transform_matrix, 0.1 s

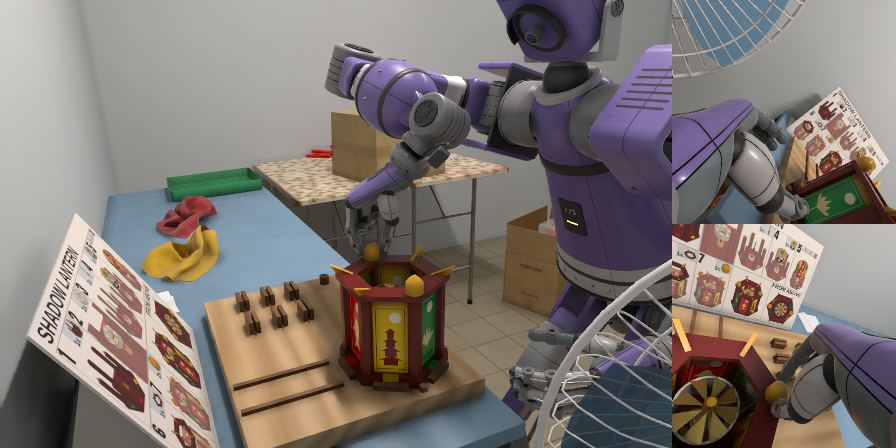R 442 -22 193, 0 0 -100, 85 -53 1, 9, tips 11 29 125, 18 63 125, 7 45 70, -10 42 61. L 340 229 113, 56 -82 -7, -81 -57 11, 70, tips 15 -4 124, 21 -89 126, 4 -89 125, -12 -90 122. Base. Camera 751 644 486, -33 -89 -32, -93 37 -5
right matrix: 0.526 0.851 0.005 0.442 0.851 -0.526 -0.003 -0.022 0.000 0.005 -1.000 0.193; gripper: 0.009; thumb: 0.011 0.029 0.125; index: 0.018 0.063 0.125; middle: 0.007 0.045 0.070; ring: -0.010 0.042 0.061
left matrix: 0.131 -0.815 0.565 0.340 0.001 -0.570 -0.822 0.229 0.991 0.108 -0.074 0.113; gripper: 0.070; thumb: 0.015 -0.004 0.124; index: 0.021 -0.089 0.126; middle: 0.004 -0.089 0.125; ring: -0.012 -0.090 0.122
base: 0.000 0.000 0.000

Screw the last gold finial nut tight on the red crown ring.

right matrix: 0.526 0.850 0.004 0.442 0.850 -0.526 -0.002 -0.022 0.000 0.005 -1.000 0.193; gripper: 0.000; thumb: 0.016 0.029 0.125; index: 0.015 0.064 0.125; middle: 0.007 0.045 0.069; ring: -0.010 0.042 0.062
left thumb: 0.015 -0.005 0.124
